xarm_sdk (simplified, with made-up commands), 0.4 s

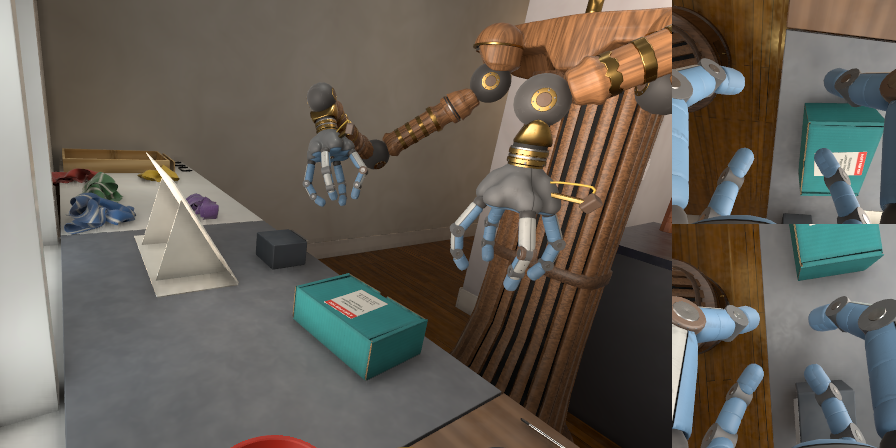R 676 -208 1095, 3 50 -86, 66 -66 -36, 70, tips 0 -45 179, 44 0 179, 0 45 179, -45 0 179. L 638 252 1085, 0 0 -100, 63 78 0, 105, tips 0 62 179, 62 0 179, 0 -62 179, -62 0 179. Base. Camera 1262 598 1323, -57 -77 -29, -82 56 11
right.set_servo_cartesian([676.2, -208.3, 1095.3, -157.5, -20.7, 37.0])
right.set_gripper_position(305)
right.move_thumb(0.0, -44.9, 178.7)
right.move_index(44.5, 0.1, 178.7)
right.move_middle(-0.2, 45.0, 178.6)
right.move_ring(-45.1, -0.1, 178.6)
left.set_servo_cartesian([637.5, 251.7, 1085.2, -180.0, 0.1, 141.2])
left.set_gripper_position(455)
left.move_thumb(0.0, 62.4, 179.1)
left.move_index(61.7, 0.2, 179.0)
left.move_middle(0.0, -61.9, 179.0)
left.move_ring(-62.3, -0.2, 179.1)
base.move(0.0, 0.0, 0.0)

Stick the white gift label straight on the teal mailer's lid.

right.set_servo_cartesian([674.9, -208.0, 1096.1, -157.5, -20.8, 37.1])
right.set_gripper_position(308)
right.move_thumb(0.0, -45.0, 178.7)
right.move_index(43.8, 0.1, 178.7)
right.move_middle(-0.6, 45.3, 178.4)
right.move_ring(-45.4, 0.4, 178.3)
left.set_servo_cartesian([636.3, 252.0, 1086.6, -180.0, 0.1, 141.2])
left.set_gripper_position(458)
left.move_thumb(0.0, 63.0, 178.6)
left.move_index(61.7, 0.1, 179.1)
left.move_middle(-0.1, -62.2, 179.0)
left.move_ring(-62.4, -0.1, 179.2)
base.move(-0.3, 0.1, 0.0)
